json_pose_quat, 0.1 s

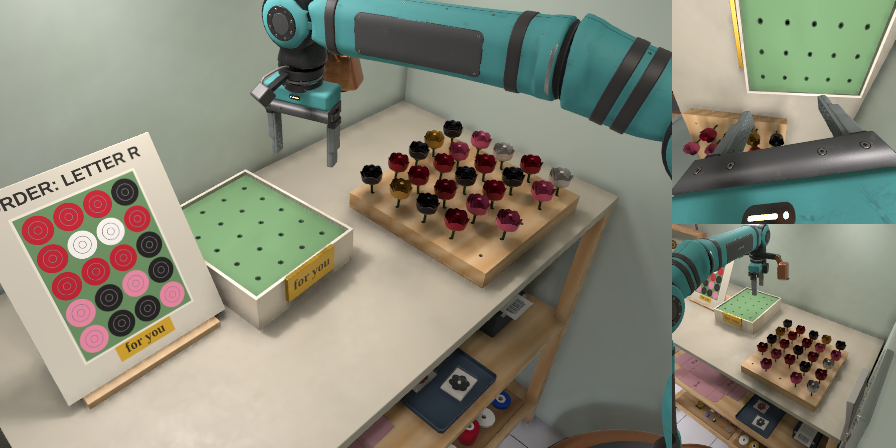R 742 220 1002, 0 0 -100, 91 43 0, 90. Camera 71 706 1515, 60 -50 -63, -63 -77 1
{"arm": {"position": [0.742, 0.220, 1.002], "rotation": [0.002, -0.536, -0.844, 0.000], "gripper": 0.090}}

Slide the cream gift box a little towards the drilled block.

{"arm": {"position": [0.778, 0.221, 0.979], "rotation": [0.002, -0.621, -0.783, 0.001]}}
